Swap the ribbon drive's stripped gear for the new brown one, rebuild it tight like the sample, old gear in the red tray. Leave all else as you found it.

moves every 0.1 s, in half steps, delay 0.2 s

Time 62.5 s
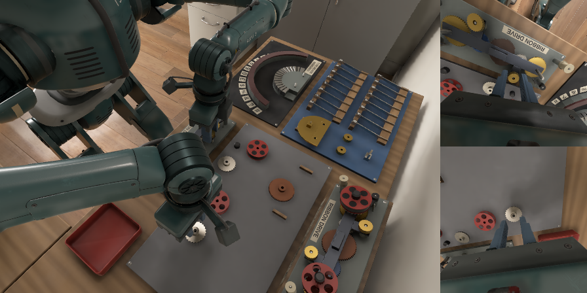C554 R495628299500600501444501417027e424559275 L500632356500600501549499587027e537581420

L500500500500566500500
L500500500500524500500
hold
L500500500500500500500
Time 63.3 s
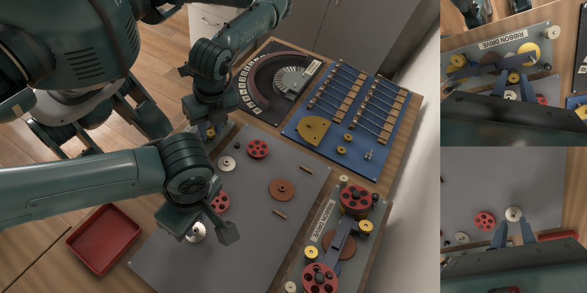C554 R495628299500600501444501417027e424559275 L500632356500600500583500555027e537582420

L500500500502388500500
L500502500500386500500
L500502500500388498500
L500502500500388498500e500496500
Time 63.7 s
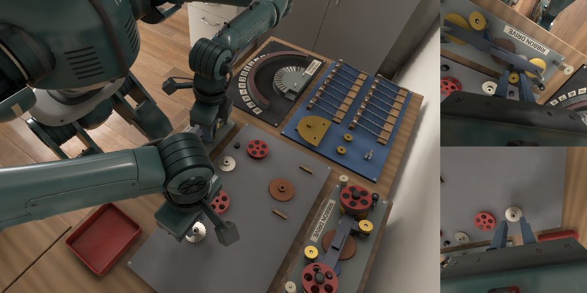C554 R495628299500600501444501417027e424558275 L500632356499600501526500596020e537580420

L500500500500388500500
L500500500500388500500
L500502500500388500500e500490502
L500500500500388500500
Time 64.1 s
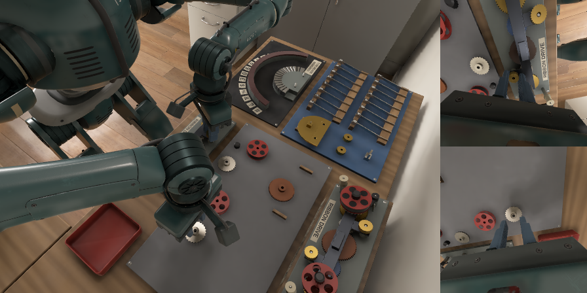C554 R495628299500600501444501417027e424558275 L500632355500600500438500578020e537580420

L500500500500388500500
L500500500500388500500
L500500500500388500500
L500500500500388500500e500494502
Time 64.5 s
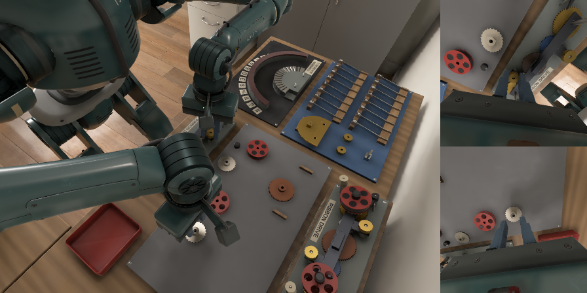C554 R495628299500600501444501417027e424558275 L500632355500600500402500517020e537579420

L500500500500388500500
L500500500500386500500
L500500500502388500500e500494498
L500500500502388500500
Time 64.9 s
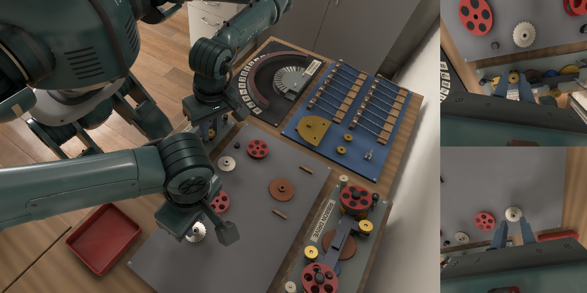C554 R495628299500600501444501417027e424559275 L500632355500600500421500439020e537578421

L500500500500386500500e500492502
L500500500500388500500
L500500500500388498500
L500500500500388498500e497490497
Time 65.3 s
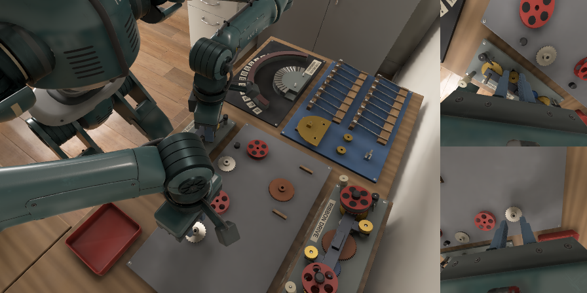C554 R495628299500600501444501417027e424558275 L500632356499600501493500400020e537577420

L500500500500404500510
L500500500500480500507
L500500500500564500500
L500502500500604500500
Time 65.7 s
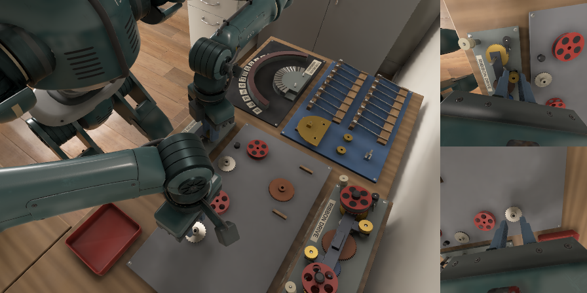C554 R495628299500600501444501417027e424559275 L500632356500600500559501419025e537575421

L500502500500610500500e500502498
L500500500500612500500
L500498500500612500500
L500500500500612502500
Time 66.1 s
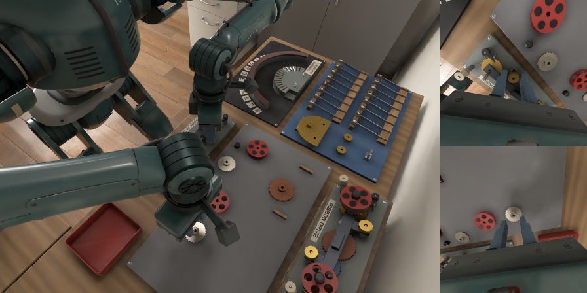C554 R495628299500600501444501417027e424558275 L500632355500600500479500402027e537577420

L500500500500612502500
L500500500500612500500e500500500
L500500500500610500500
L500500500500612500500
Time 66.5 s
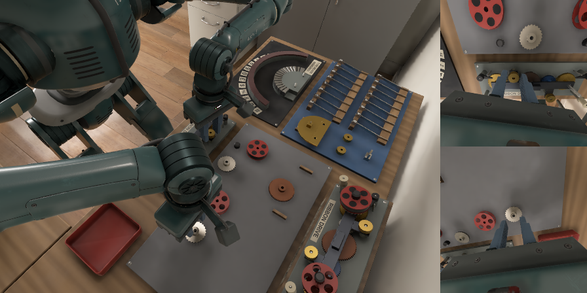C554 R495628299500600501444501417027e424559275 L500632356500600501413500450027e537578420

L500500500500612500500
L500500500500612500500
L500500500500612500500e500500500
L500500500500612500500
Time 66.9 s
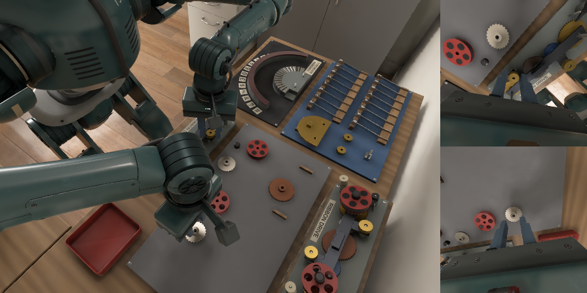C554 R495628299500600501444501417027e424559275 L500632356500600501402500520027e537579420

L500500500500612500500
L500502500500614502500
L500500500500612502500
L500500500500612500500e500498500
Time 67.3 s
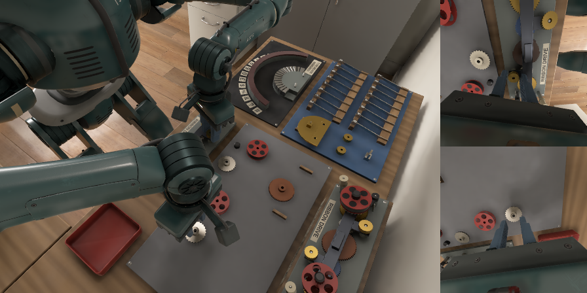C554 R495628299500600501444501417027e424558275 L500632356500600501459499591027e537580420

L500500500500612500500
L498500500500612500500
L500500500500612500500
L500500500500612502500
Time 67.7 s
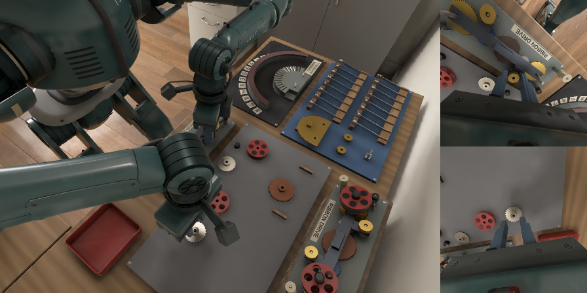C554 R495628299500600501444501417027e424558275 L500632356500600501530499595027e537580420

L500500500500598502487e500498502
L500500500498518500500
L500500500500436498500
L500500500500396500500
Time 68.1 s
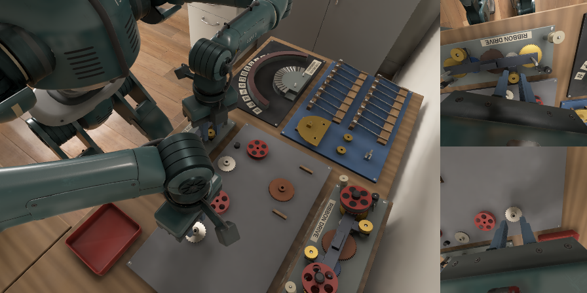C554 R495628299500600501444501417027e424559275 L500632356500600501582500557021e537581420

L500500500500388500500e500494502
L500500500500386500493
L500500500500386500504
L500500500500388500500
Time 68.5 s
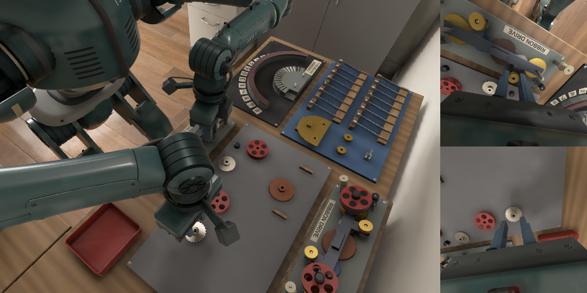C554 R495628299500600501444501417027e424558275 L500632356500600500527500596020e537581420

L500500500502390500500e500490500
L500500500502388500500
L500500500502388500500
L500500500500388500500
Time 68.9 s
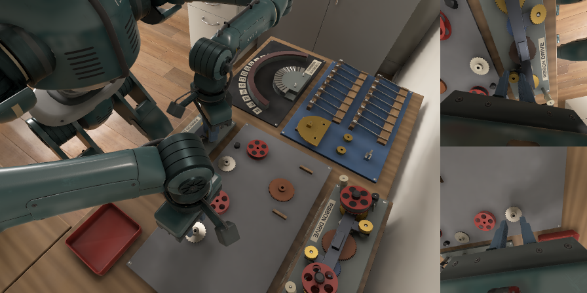C554 R495628299500600501444501417027e424559275 L500632355499600500447499585020e537580420

L500500500500386498500
L500500500502388500500e500494498
L500500500500390500500
L500500500500388500500
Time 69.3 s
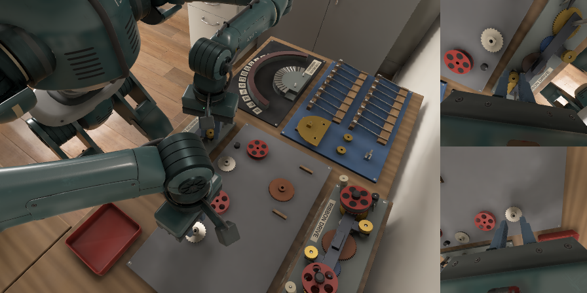C554 R495628299500600501444501417027e424558275 L500632355500600501400500507020e537579420

L500500500500388500500e500494502
L500500500500386500500
L500500500500388500500
L500500500502388500500e500492500
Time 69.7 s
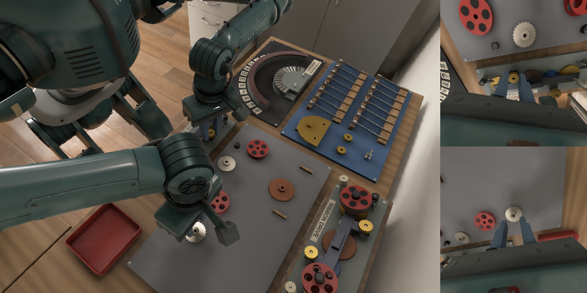C554 R495628299500600501444501417027e424558275 L500632355500600500421500438020e537578420

L500500500502388500500
L500500500500388498500
L500500500500388498500e500494502
L500500500500386500500
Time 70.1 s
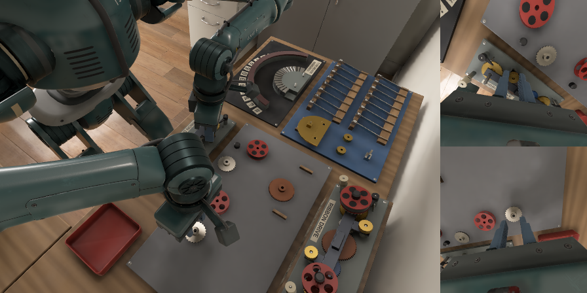C554 R495628299500600501444501417027e424558275 L500632356500600501492501400020e537577420

L500500500500396500500
L500500500500434500500e497490497
hold
hold
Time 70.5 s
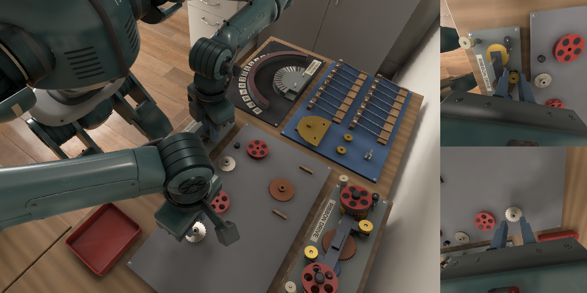C554 R495628299500600501444501417027e424559275 L500632356500600500566500425020e537575421

hold
L500500500500546500510
L500500500500592500507
L500500500500610500500
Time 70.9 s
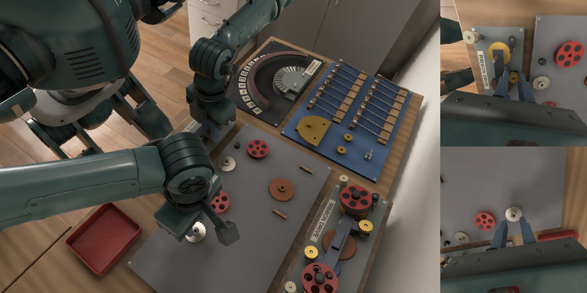C554 R495628299500600501444501417027e424559275 L500632356500600500565500424020e537575421

L500500500500612500500
L500500500500612500500
L500500500500612500500e500500500
L500500500500614502500
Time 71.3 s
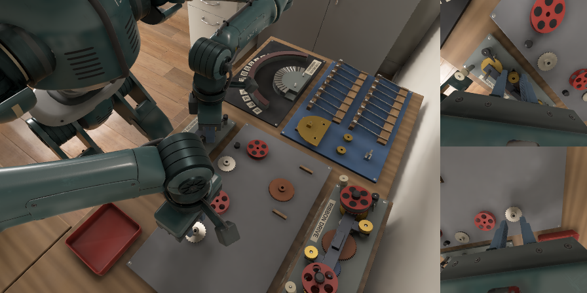C554 R495628299500600501444501417027e424559275 L500632356500600500479500402027e537577420

L500500500500612502500
L500500500500612500500
L500500500500612500500
L498500500500612500500e500502498
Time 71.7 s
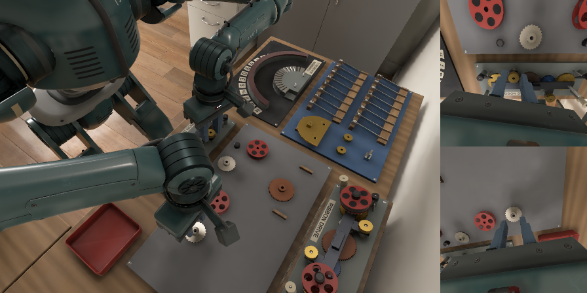C554 R495628299500600501444501417027e424558275 L500632356500600500413500450027e537578421

L500500500500612500500
L500500500500612500500
L500500500500612500500
L500500500500612500500e500498500
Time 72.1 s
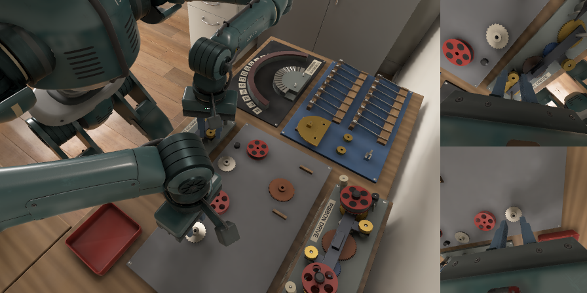C554 R495628299500600501444501417027e424558275 L500632356500600501405500531027e537579420

L500500500500612500500
L500500500500612500500
L500500500500612502500
L500500500500612502500
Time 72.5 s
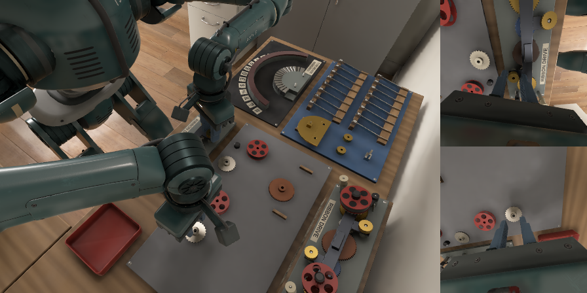C554 R495628299500600501444501417027e424559275 L500632356500600501459500591027e537580420

L500500500500612500500e500498500
L500500500498612500500
L500500500498612500500
L500500500500612500500
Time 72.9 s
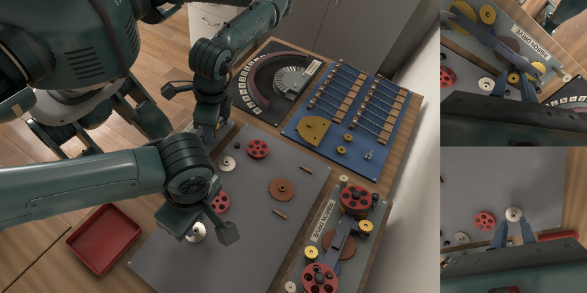C554 R495628299500600501444501417027e424559275 L500632356500600500540500592027e537580420

L500500500500596500473
L500500500500520500500
L500500500500436500500e500490502
L500500500500396500500
